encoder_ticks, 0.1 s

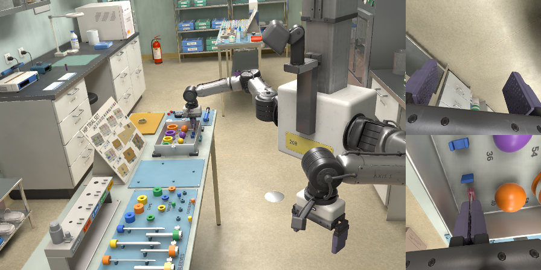R joints 90 130 -102 83 92 -78 -92, 18 -795 47, 0 0 -100, 71 -70 0, 1. L joints 117 56 -104 95 105 -97 37, 525 358 264, 0 0 -100, 0 -100 0, 94. Torso joints 287. Base. Camera 1147 779 864, -55 -73 -42, -77 63 -8
3068,3528,892,2997,3090,1160,996,1,3377,2690,862,3125,3246,943,2473,94,287,0,0,2048

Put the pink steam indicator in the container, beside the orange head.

3073,3528,882,2998,3088,1167,997,0,3377,2690,862,3125,3245,943,2473,94,287,0,0,2048
